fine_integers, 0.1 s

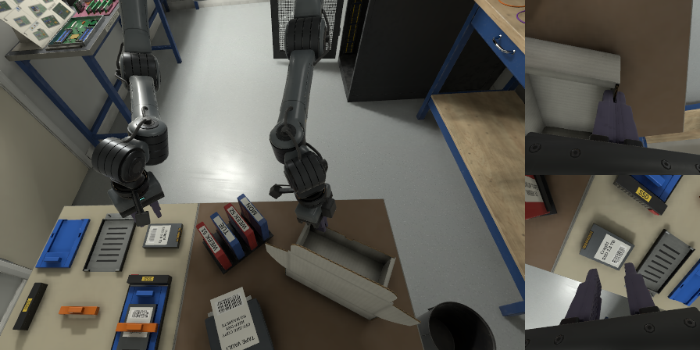R 645 -264 143, 4 -18 -98, 55 -82 17, 32. L 689 157 66, 15 22 -96, -83 56 0, 3. Base. Camera 959 38 710, -57 -2 -82, 9 99 -9
64491,-26422,14333,28269,8577,-264,3245,68915,15710,6584,-13538,25644,1772,260,0,0,0

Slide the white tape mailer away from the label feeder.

64396,-26436,14282,28269,8578,-275,3245,66260,15882,6385,-15001,24887,1969,21,-26,-24,-3
